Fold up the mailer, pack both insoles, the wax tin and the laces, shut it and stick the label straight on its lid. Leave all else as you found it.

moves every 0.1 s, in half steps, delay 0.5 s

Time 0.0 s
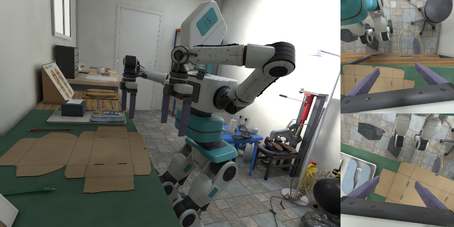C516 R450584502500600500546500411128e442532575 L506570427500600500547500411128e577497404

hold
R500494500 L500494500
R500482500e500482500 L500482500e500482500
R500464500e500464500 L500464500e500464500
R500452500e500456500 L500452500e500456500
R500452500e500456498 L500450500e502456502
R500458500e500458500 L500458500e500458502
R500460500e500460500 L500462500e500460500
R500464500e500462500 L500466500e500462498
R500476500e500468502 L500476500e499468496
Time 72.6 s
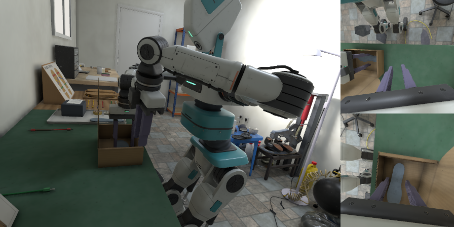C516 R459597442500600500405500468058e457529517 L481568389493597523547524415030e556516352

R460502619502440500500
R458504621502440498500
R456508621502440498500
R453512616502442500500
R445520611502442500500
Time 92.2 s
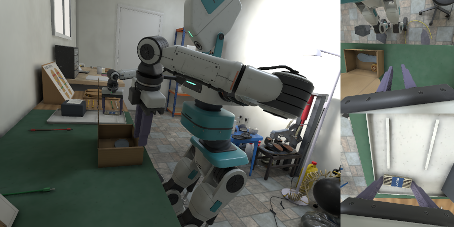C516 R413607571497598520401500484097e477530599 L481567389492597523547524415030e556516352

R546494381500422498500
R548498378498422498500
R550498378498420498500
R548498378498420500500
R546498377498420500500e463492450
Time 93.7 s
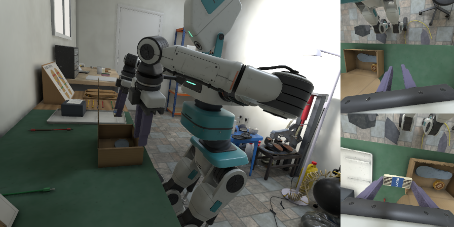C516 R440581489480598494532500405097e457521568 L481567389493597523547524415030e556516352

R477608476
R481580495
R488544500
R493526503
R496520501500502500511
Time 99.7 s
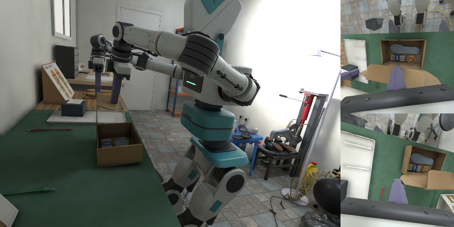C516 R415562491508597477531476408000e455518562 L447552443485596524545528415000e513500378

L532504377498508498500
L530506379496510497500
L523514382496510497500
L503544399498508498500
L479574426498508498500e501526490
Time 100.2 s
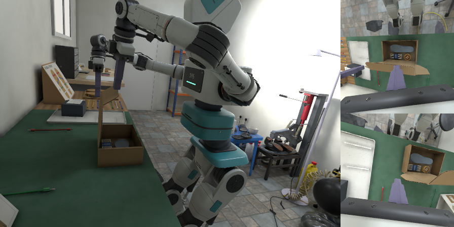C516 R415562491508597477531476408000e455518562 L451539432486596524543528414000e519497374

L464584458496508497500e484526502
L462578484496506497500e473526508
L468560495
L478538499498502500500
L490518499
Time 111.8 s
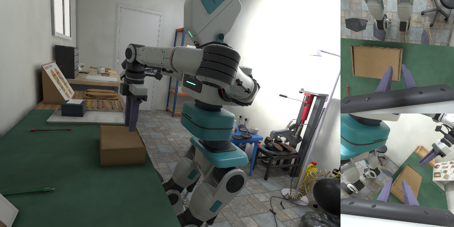C516 R462563497535557426427467440034e484529606 L468572424496600508550509414032e524507366

R392506559478554440500
R398514572480550446500
R392524589478554444500
R392532601476554444500
R402538605477550448500
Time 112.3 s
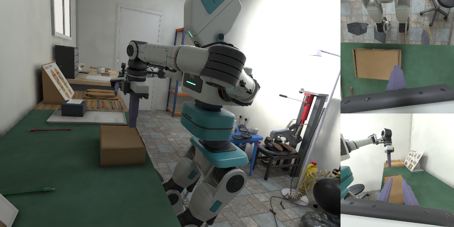C516 R437556500510518402403523494034e490532609 L469570424497599510547510413000e525507365

R414538603480546455500
R429534595483542463500
R433536597483542465500
R429544613479544463500
R428546617479544463500
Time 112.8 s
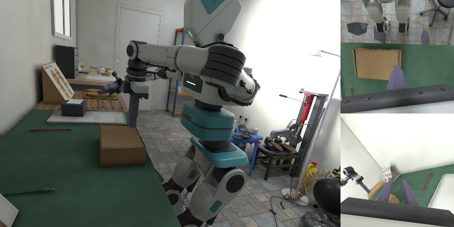C516 R407561522466504406437574526034e495532612 L469570424497599510547510413000e525507365

R436542608481542467500e492498499
R443538599482540471500
R445536597484540473500
R461532575487530480500
R481514536493514491500
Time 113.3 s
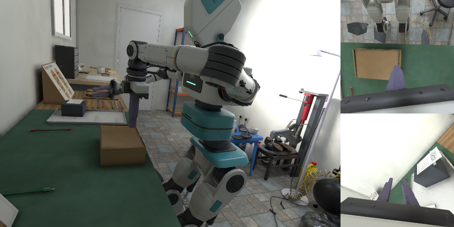C516 R386572551432508427483595526034e497532613 L469570424497599510547510413000e525507365

hold
hold
hold
hold
R487508490
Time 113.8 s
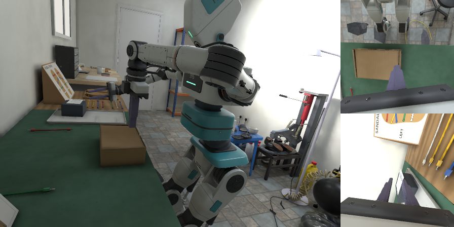C516 R371582578414518452516598509034e495534612 L469570424497599510547510413000e525507365

R475518480
R467520475
R467514479
R470508481
R474506484
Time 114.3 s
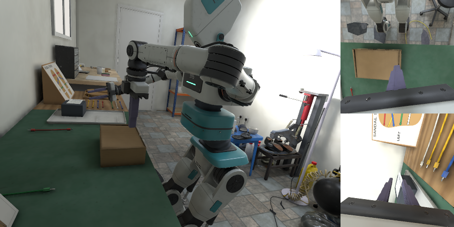C516 R370583579414519453517598509034e494534612 L469570424497599510547510413000e525507365

R479504489
R487502494
R494500499
hold
hold
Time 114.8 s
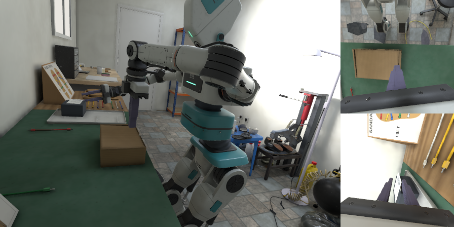C516 R361587572414519453517598509034e487539606 L469570424497599510547510413000e525507365

R500500498500500500466
hold
R500500500
hold
hold
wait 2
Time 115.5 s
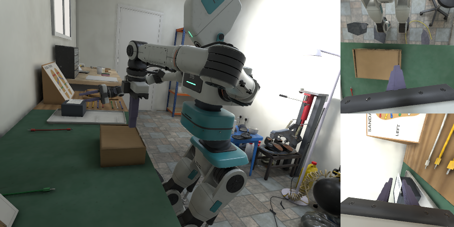C516 R359587571414519453517598509034e484540604 L469570424497599510547510413000e525507365

hold
hold
R502482502
R504462503
R508456503
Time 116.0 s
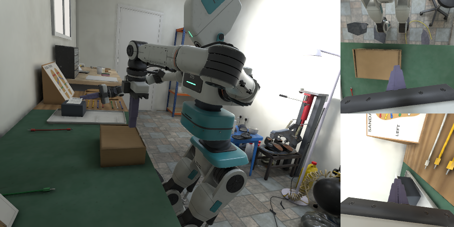C516 R359587571414519453517598509000e484540604 L469570424497599510547510413000e525507365

R509458505
R513460508
R515464508
R509478505
hold
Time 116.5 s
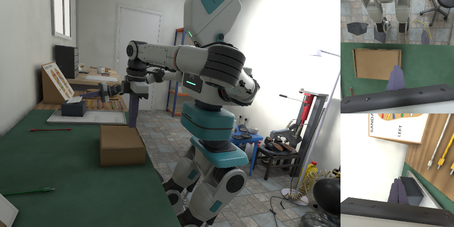C516 R360582572414519453517598509000e486537606 L469570424497599510547510413000e525507365

R500500498
hold
R505498493500498500500
R529494452500482500500
R558488407500464500500
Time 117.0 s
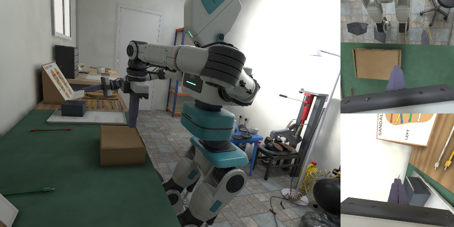C516 R362573573414519453517598509000e491533610 L469570424497599510547510413000e525507365

R573486387500456500500
R575486386500454500500
R573488385500452500500
R573488385500452500500e483494491
R573490385500454500500e476494486
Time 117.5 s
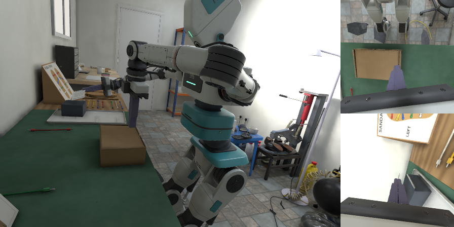C516 R365573569417519448516598510000e491532610 L469570424497599510547510413000e525507365

R573492385500454500500
R573498387502454500500
R571500389500456500500
R573504389500456500500
R573508389500456500500
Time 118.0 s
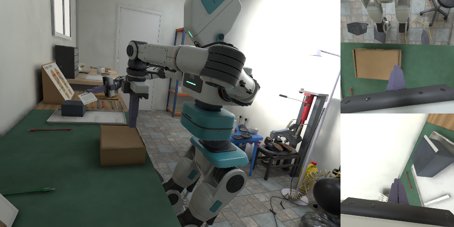C516 R387569534449519416510598516000e490531609 L469570424497599510547510413000e525507365

R571512391500456500500e441504445
R568514393500456500500
R566514394502458500500
R568520395502458500500
R568520395500458500500
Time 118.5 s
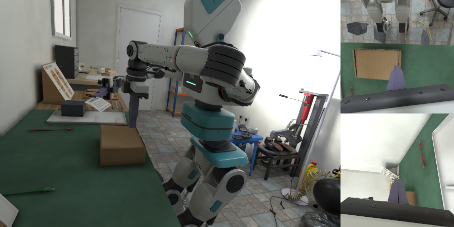C516 R405569506484520403503598520000e481532603 L469570424497599510547510413000e525507365

R565520398500460500500
R558516411500466500500e460510403
R549516426502472500500
R534510446502480500500
R521506465500486500500
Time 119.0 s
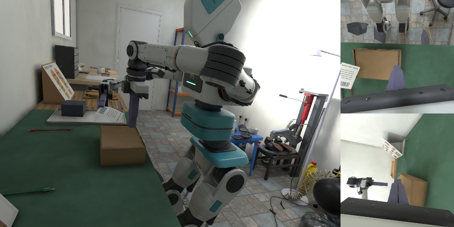C516 R427573474528520406493598519000e462536579 L469570424497599510547510413000e525507365

R511504481
hold
hold
hold
R498512502500498500500 L492508537498500500500
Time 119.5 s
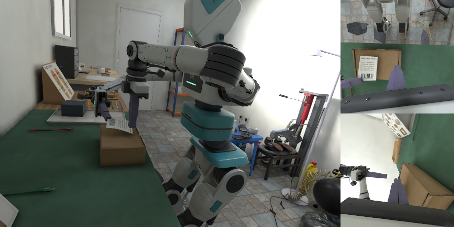C516 R439577454552521417489598518000e455539560 L469570424497599510547510413000e525507365

R497524504 L485514577494500499500
R497532506500498498500 L480516592492500497500
R497530506500496500500 L481518588494500497500e433488569
R497530504 L484524585494498499500e441490570
R497528504502498500500 L484532581494498499500e445500571
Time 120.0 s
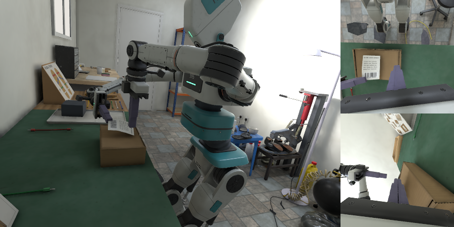C516 R441578452554521419488598517000e455540556 L469571425497599510548510413000e523506367

R499518504 L489552563494500499500
R500506500 L492568539496500499500
L495564518498500500500
L497548506
L500536500
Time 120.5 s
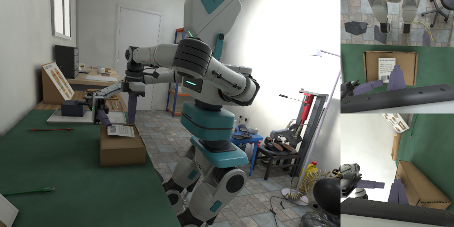C516 R440585453557521420488598517000e455544553 L464575446499600504548504412000e508504382

L502528500
L502520500
R498502500500500500512
hold
hold
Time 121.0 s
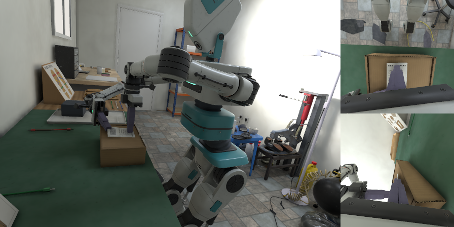C516 R440588453557521421488598517000e455545551 L462590456500600500548500412000e499510392

hold
R498502502
R494500515
R487496532
R484494540
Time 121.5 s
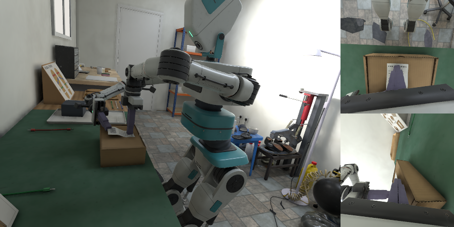C516 R440587453557521421487598517001e455545551 L462592456499600500548500412000e499511392

R484490540 L500516498
R485482546 L500498498
R486472557 L492480497
R489466563 L466474487
R489464563500498500540 L446486482
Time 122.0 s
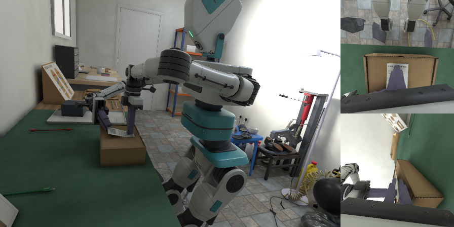C516 R439587457557521421487598517012e455544554 L462592456499600500548500412000e499511392

R489468561498498498540 L458508486
R487468563498500498540e509478534 L479522493
R489466563500500500540 L492526499
R489468561500498500540 L500526500
R490472553500498500525 L500522500
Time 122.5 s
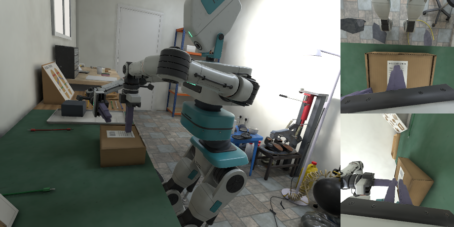C516 R435581471557522420487598518012e456541563 L459589455500600500548500412000e499510393

R489478545 L500518500
R491484531 L498500500
R495490521 L492482497e501484504
L465476489
R499498504 L446486482
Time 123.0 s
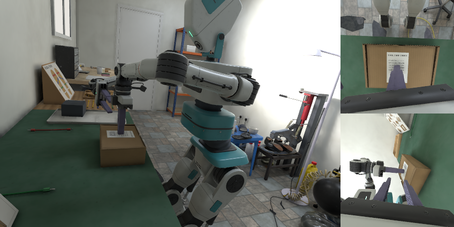C516 R432571490557521421488598517060e459535573 L453591453499600500548500412000e498513394

L458508486
L479522493
L494528497
L500526500
L500524500
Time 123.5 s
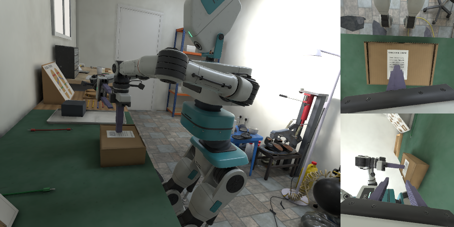C516 R431567496557521421488598517060e460534576 L449589452500600500548500412000e498511395

L500518500
L502482498502500498500
L505440495504500501540
L516412484506500503540
L535416471506500501540
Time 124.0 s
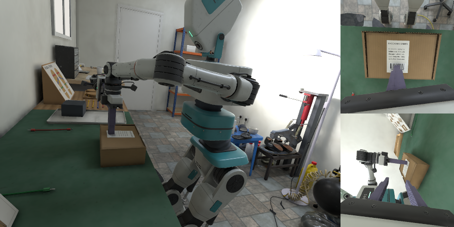C516 R431567496557521421488598517060e460534575 L443591450499600500548500412000e496514397

L551442453506500501540
L564466439504500501540
L568480433504500501540e566488423
L570484434506500499527
L572486434506500499500
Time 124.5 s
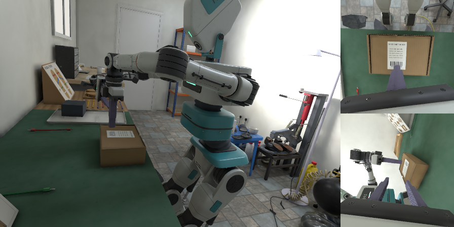C516 R430567496557521421488598517060e460534575 L446578448498600503548503412002e501507390

L571486432504500499500
L571486432504500501500
L570486434504500501500
L563488443504500499500
L552490451e569508472
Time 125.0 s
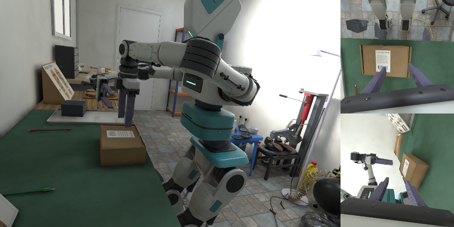C516 R430567496557521421488598517060e460534575 L464570431496600508548509413080e521505369

L538494463
L526496477500500498500
R500500500 L512498488
L503498496500500500500
hold
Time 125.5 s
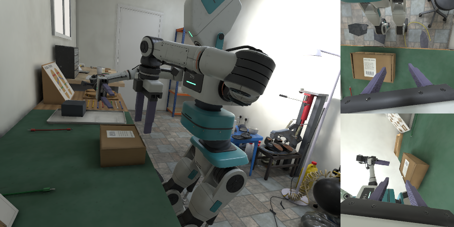C516 R430567496557521421488598517060e460534575 L482566413495599513548514413080e544509356

hold
hold
hold
hold
hold
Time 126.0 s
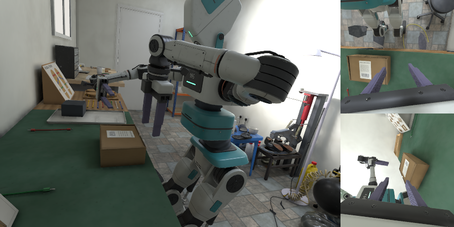C516 R430567496557521421488598517060e460534575 L487565409495599513548514413080e548510354

hold
hold
hold
hold
hold
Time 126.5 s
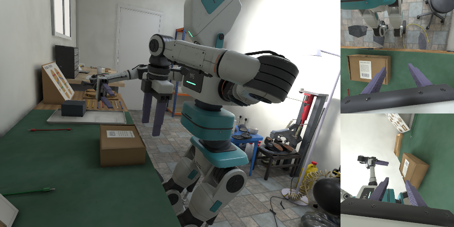C516 R430567496557521421488598517060e460534575 L487565409495599513548514413080e548510354

hold
hold
hold
hold
hold
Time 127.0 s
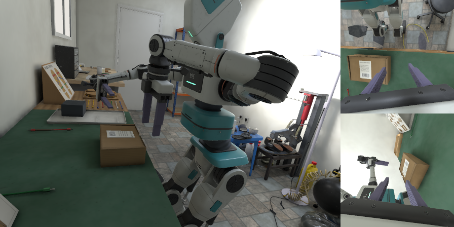C516 R430567496557521421488598517060e460534575 L487565409495599513548514413080e548510354

done
